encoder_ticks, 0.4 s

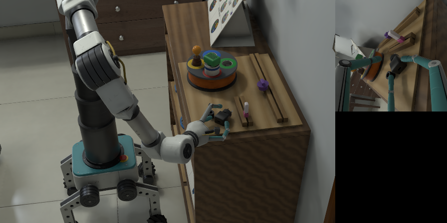R joints 57 84 -123 90 37 57 -164, 444 -415 56, 62 73 -26, -16 -21 -96, 58, tips 0 -35 199, 31 18 199, -31 18 200. Torso joints 448. Base. Camera 112 -1674 1174, 9 76 -64, 99 -16 -5
2692,3003,649,3066,2474,2692,185,58,0,-35,199,31,18,199,-31,18,200,448,0,0,2048

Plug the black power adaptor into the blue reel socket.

2657,2971,684,3057,2493,2673,173,58,0,-35,199,30,18,200,-31,18,200,448,0,0,2048
